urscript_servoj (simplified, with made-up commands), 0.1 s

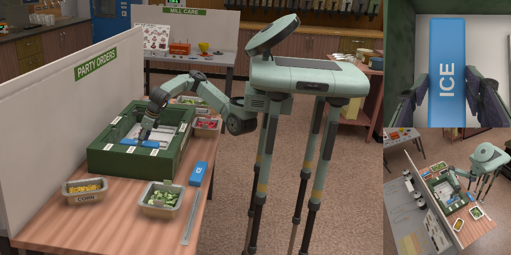R joints 48 107 -78 123 -88 86 78, 678 114 105, 34 0 -94, -1 -100 0, 52. Torso joints 567. Base. Camera 258 1535 829, 12 -91 -40, -99 -15 5
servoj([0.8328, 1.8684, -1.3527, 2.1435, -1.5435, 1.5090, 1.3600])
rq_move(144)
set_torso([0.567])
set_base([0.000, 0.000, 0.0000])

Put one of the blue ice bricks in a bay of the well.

servoj([0.8309, 1.8663, -1.3640, 2.1543, -1.5565, 1.5028, 1.3778])
rq_move(164)
set_base([0.000, 0.000, -0.0001])
